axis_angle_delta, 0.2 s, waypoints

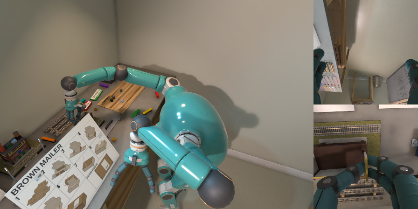R 638 -52 123, 3 7 -100, 38 92 8, 0, tips 0 -7 145, 12 7 146, -12 6 147. L 299 381 207, 12 47 -88, -96 27 1, 126, tips 0 75 145, 12 -74 147, -12 -74 147. Base. Camera 273 717 866, -9 -77 -63, -100 6 6

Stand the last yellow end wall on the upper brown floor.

right position: 0.0 0.0 -0.4; rotation: 0.83 0.19 0.53 0.3; thumb: 0.0 2.5 -1.6; index: 0.0 -1.9 -1.0; middle: 0.0 -2.2 -1.2
left position: 0.0 0.0 0.0; rotation: -0.27 0.25 0.93 0.3
base: 0.0 0.1 0.0
